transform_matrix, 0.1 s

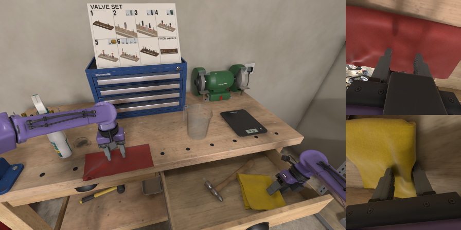R 597 -359 749, -12 39 -91, 26 -87 -41, 38. L 540 324 919, -1 0 -100, 42 -91 0, 46. Base. Head 10 35. Camera 137 15 1435, 81 14 -57, 18 -98 0
right matrix: 0.959 0.259 -0.115 0.597 0.283 -0.875 0.393 -0.359 0.001 -0.410 -0.912 0.749; gripper: 0.038
left matrix: 0.905 0.425 -0.007 0.540 0.425 -0.905 -0.003 0.324 -0.007 0.000 -1.000 0.919; gripper: 0.046
base: 0.000 0.000 0.000
head: 0.176 0.609

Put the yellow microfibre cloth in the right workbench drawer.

right matrix: 0.959 0.258 -0.114 0.597 0.282 -0.875 0.392 -0.358 0.001 -0.409 -0.913 0.750
left matrix: 0.906 0.424 -0.004 0.540 0.424 -0.906 -0.004 0.324 -0.005 0.002 -1.000 0.907
